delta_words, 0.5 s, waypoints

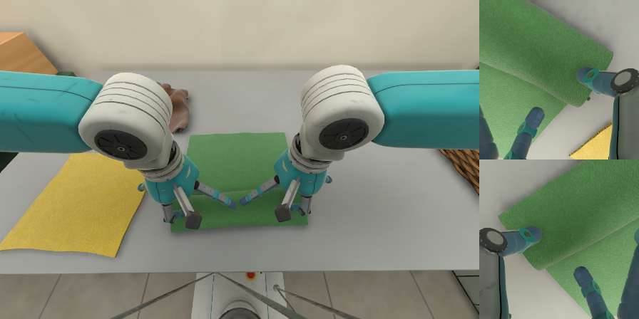R 100 332 153, -1 100 2, -27 -3 96, 48, tips 0 -31 123, 95 0 110, 0 31 124, -93 0 111. L -110 333 140, 0 100 2, -19 2 -98, 48, tips 0 31 123, 96 0 108, 0 -31 123, -95 0 110. Base. Head 0 54. Camera 394, 0 81 58, 100 0 0

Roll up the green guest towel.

R right 1 down 1 near 30 tipaway 6 ccw 7 tipleft 2 open 5t500498500i502500498m500503500r497500497 L right 1 down 1 near 30 tipaway 7 cw 7 tipright 1 open 4t500502500i500500500m500499500r498500498 B500500500
